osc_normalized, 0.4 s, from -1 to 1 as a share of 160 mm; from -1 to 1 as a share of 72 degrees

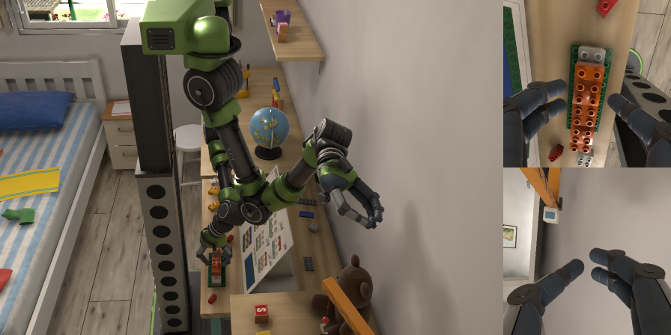R 384 -637 678, 41 -86 -30, 85 48 -20, 6, tips 0 -12 146, 12 11 147, -12 11 147. L 69 -209 82, 5 -2 -100, -100 2 -5, 44, tips 0 31 145, 12 -30 146, -12 -30 146. Base. Camera 73 -1266 1305, 9 79 -61, 100 -9 2

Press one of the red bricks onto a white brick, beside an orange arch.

[0.000, 0.000, 0.000, 0.000, 0.000, 0.000, 0.91, 0.000, 0.000, 0.000, 0.000, 0.000, 0.000, 0.000, 0.000, 0.000, 0.149, 0.521, 0.080, 0.003, 0.017, 0.429, 0.29, 0.000, 0.000, 0.000, 0.000, 0.000, 0.000, 0.000, 0.000, 0.000, 0.000, 0.000, 0.000]
